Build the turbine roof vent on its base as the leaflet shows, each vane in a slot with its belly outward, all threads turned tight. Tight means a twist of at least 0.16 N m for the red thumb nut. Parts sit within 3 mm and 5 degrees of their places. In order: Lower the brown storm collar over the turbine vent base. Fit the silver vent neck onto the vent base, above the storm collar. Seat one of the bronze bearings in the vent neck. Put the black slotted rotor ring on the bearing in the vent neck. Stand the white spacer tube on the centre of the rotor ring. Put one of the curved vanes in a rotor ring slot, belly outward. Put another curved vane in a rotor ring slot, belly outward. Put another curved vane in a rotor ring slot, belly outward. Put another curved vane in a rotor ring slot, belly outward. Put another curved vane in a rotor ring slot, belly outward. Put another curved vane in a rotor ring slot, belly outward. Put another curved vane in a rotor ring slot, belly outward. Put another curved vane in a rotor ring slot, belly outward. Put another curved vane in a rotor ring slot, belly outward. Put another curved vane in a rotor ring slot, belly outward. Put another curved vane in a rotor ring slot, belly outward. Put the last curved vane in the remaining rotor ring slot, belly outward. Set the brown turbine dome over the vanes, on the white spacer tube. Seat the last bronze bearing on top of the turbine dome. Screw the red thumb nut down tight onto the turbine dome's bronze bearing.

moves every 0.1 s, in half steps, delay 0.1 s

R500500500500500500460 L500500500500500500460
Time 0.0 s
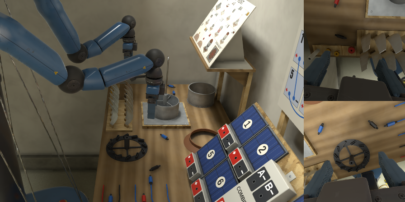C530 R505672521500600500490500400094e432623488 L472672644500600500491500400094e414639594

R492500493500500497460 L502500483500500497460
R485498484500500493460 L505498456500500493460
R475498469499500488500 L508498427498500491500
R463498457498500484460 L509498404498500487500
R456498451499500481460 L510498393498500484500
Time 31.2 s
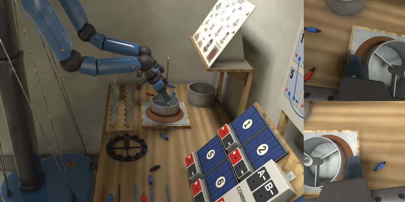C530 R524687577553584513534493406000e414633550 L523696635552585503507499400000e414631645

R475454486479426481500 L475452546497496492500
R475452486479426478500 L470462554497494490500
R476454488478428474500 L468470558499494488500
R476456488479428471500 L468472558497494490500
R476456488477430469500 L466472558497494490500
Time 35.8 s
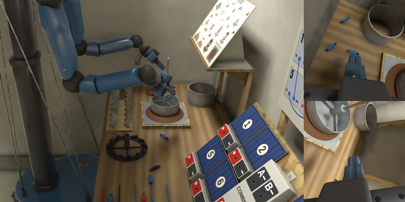C530 R527673567549561562540421547000e421655542 L522691673571571505517490402000e403656653

R500538500e500540500 L500538500e500540500
R500540500e500540500 L500538500e500540500
R500538500e500540500 L500538500e500540500
R500536500e500540500 L500538500e500540500
R500536500e500540500 L500536500e500540500
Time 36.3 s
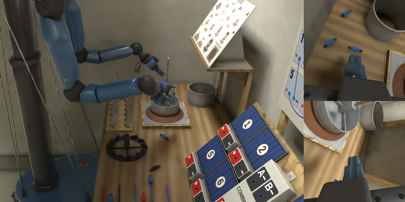C530 R527684567549561562540421547000e421666542 L522702673571571505517490402000e403667653

R500530500e502540499 L500530500e500540500
R499518498e502530499 L498518501e500530500
hold
hold
L499500498
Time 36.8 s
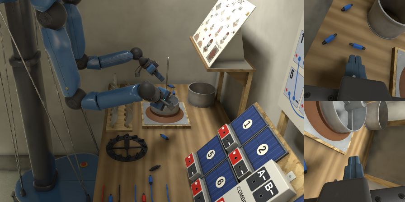C530 R527689567549561562540421547000e422672542 L522707673571571505517490402000e403673653

hold
hold
L522496496500496500538
L546492491500492500500
L568490487500488500500
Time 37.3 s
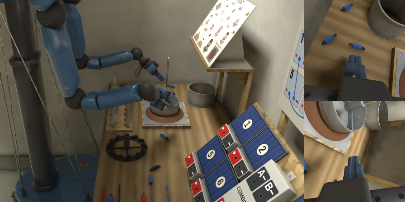C530 R527689567549561562540421547000e422672542 L526706673571570507519490402000e408673653

L581486485500486500500
L590484483500486500500
L590484483500484500500
L587484483500484500500
L584484482500486500500
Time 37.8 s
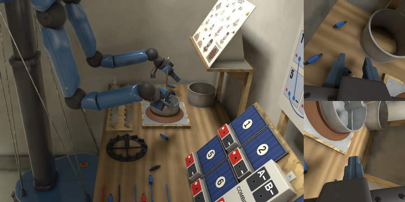C530 R527689567549562562540421547000e422672542 L549703668569571517533490406038e431667653

L568486487500488500500
L548488491500492500500
L525494497500496500500
hold
hold
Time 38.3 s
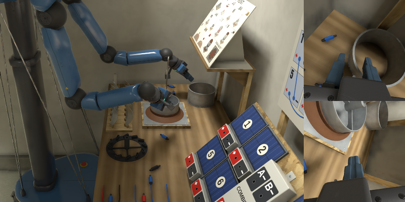C530 R527689567549561562540421547000e422672542 L563700666567571522540491409038e443661652

hold
hold
hold
L502500499
L502502499
hold
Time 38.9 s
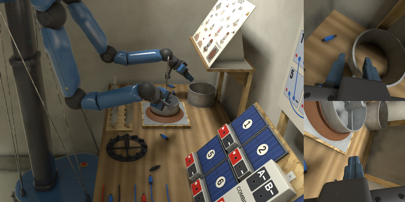C530 R527689567549561562540421547000e422672542 L563700666567571522540491409038e443661652

hold
hold
L516514505
L531532512
L539540516499500498500
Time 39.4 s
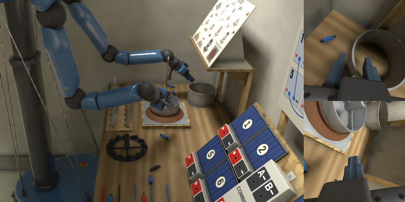C530 R527689567549561562540421547000e422672542 L566704667567571522540491409038e447659652

R501500502 L539542516
L535538514
L530530510
L516516505
hold
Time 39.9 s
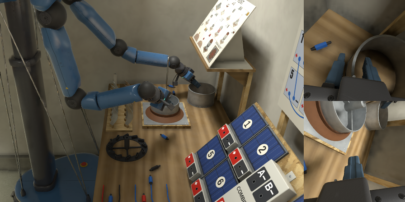C530 R527689567549561562540421547000e422672542 L575713670568570522540490409038e458651654

hold
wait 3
L500500500500500500462
hold
hold
hold
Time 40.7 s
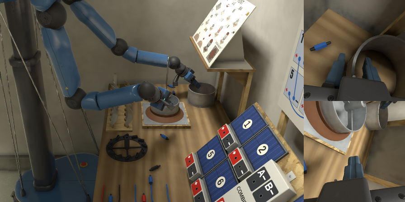C530 R527689567549561562540421547000e422672542 L575713670568570522540490409037e458651654

hold
hold
hold
hold
L500488500
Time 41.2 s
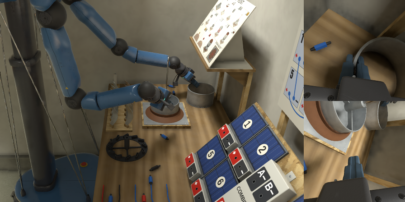C530 R527689567549561562540421547000e422672542 L575713670568570522540490409009e458651654

L499466498
L486446495500502500500
L463438490500506500500
L440438487499510498500
L428438484499514498500
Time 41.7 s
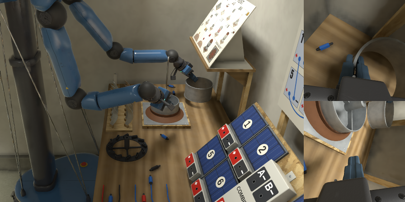C530 R527689567549561562540421547000e422672542 L567700668568571519536490407009e447659654

L421440481499514498500
L420442480500514500500
L420444480500514500500
L420444480499514498500
L419444478499514498500
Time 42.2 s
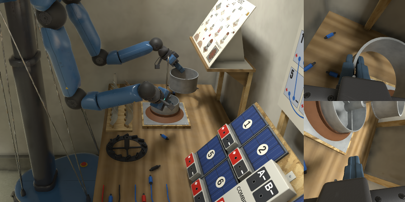C530 R527689567549561562540421547000e422672542 L545684662571570509522490403009e428668653

L418446476500514500500
L418448476500514500500
L418448474500514500500
L417450472500516500500
L415450473500516500500
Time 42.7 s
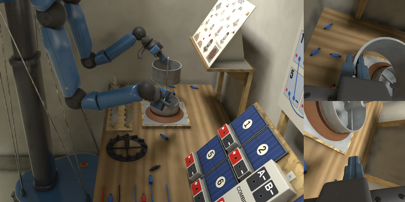C530 R527689567549561562540421547000e422672542 L522670655571570499508491401009e414672652

L425456476497512500500
L441466481497510500500
L464478489500506500500
L485490496
hold
